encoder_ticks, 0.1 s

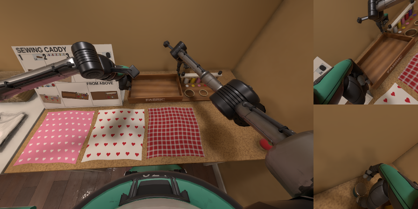R joints 67 7 -46 43 2 -76 82, 721 -197 847, 14 0 -99, 62 -78 9, 52, tips 15 13 125, 23 80 125, 6 80 126, -10 40 66, -21 39 59. L joints 75 56 -72 129 50 -77 57, 451 108 953, 0 0 -100, -96 26 0, 0, tips 21 -44 80, 17 -48 125, 6 -44 74, -10 -40 66, -22 -39 60. Torso joints 252. Base. Camera 127 -3 1293, 57 -2 -82, -4 -100 0
2810,2128,1527,2536,2067,1183,2976,52,15,13,125,23,80,125,6,80,126,-10,40,66,-21,39,59,2901,2685,1230,3520,2617,1176,2699,0,21,-44,80,17,-48,125,6,-44,74,-10,-40,66,-22,-39,60,252,0,0,2048

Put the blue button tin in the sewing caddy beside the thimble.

2806,2126,1526,2531,2064,1191,2980,52,15,13,125,23,80,125,6,80,125,-10,40,66,-21,39,58,2902,2685,1230,3520,2617,1176,2699,0,21,-44,80,17,-48,124,6,-44,74,-10,-40,67,-22,-38,60,252,0,0,2048
